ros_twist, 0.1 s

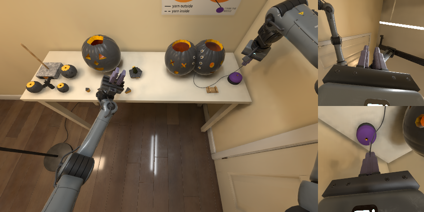R 619 -602 141, 18 -23 -95, 78 62 0, 1. L 601 56 246, -12 -58 81, 12 80 59, 16. Base. Camera 222 -15 632, 45 -11 -89, -24 -97 0

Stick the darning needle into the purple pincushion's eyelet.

right_twist: {linear: {x: 0.000, y: 0.000, z: 0.000}, angular: {x: 0.00, y: 0.00, z: 0.00}}
right_gripper: {position: 0.000}
left_twist: {linear: {x: 0.000, y: 0.000, z: 0.000}, angular: {x: 0.00, y: 0.00, z: 0.00}}
left_gripper: {position: 0.016}
cmd_vel: {linear: {x: 0.000, y: 0.000}, angular: {z: 0.00}}
